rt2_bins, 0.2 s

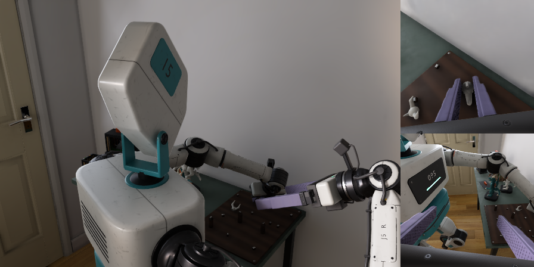R 335 -161 1072, -28 83 -48, 96 22 -18, 128. L 655 226 753, 28 63 -73, 91 -41 0, 24. Camera -231 -671 1533, 52 77 -37, 83 -56 -1

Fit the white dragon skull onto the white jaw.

0 128 128 128 128 128 128 0 128 128 130 128 128 128 254
